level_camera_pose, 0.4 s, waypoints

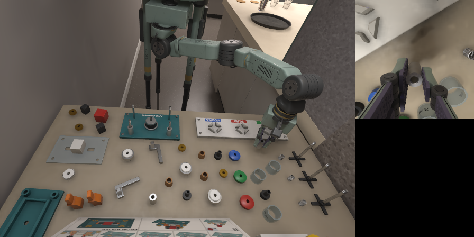R 355 509 386, 0 100 0, 88 0 -48, 18. Base. Camera 571, 7 73 68, 100 -9 0
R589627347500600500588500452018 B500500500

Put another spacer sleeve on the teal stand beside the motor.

R557610358500600500588500452013
